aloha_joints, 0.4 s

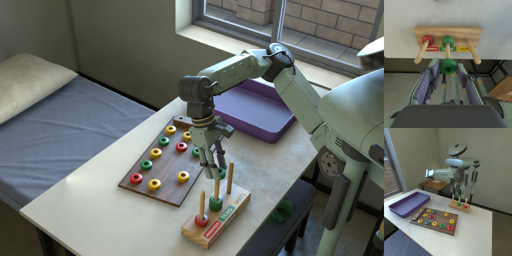R joints 4 113 -73 109 -43 98 -91, 389 322 196, -31 -14 -94, 40 -92 0, 39. Torso joints 578. Base. Camera -376 884 1065, 67 -42 -61, -51 -86 2
[0.070, 1.967, -1.278, 1.895, -0.750, 1.717, -1.590, 0.32, 0.578, 0.000, 0.000, 0.000]

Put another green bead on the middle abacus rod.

[0.072, 1.913, -1.346, 1.956, -0.822, 1.652, -1.591, 0.25, 0.578, 0.000, 0.000, 0.000]
